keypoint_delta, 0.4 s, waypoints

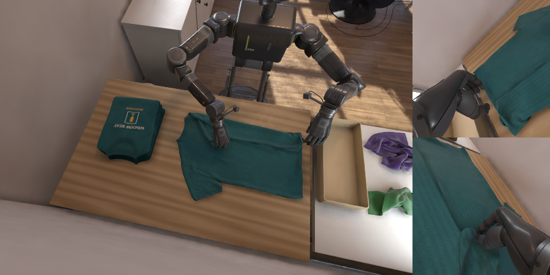R 79 1048 427, 0 100 -1, 31 -1 -95, 0, tips 15 38 125, 22 49 125, 8 49 126, -12 47 121, -28 49 110. L 458 899 400, 1 100 3, 34 -3 94, 36, tips 15 -22 124, 21 -72 126, 4 -72 125, -12 -73 122, -27 -75 109. Base. Camera 1070, -1 92 40, 100 1 0

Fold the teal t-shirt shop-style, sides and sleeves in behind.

R498477508510501491513498482t505539479i497478489m497489493r500500500l500500500 L500500500501499504499500496t500500501r500500500l500500500 B500500500
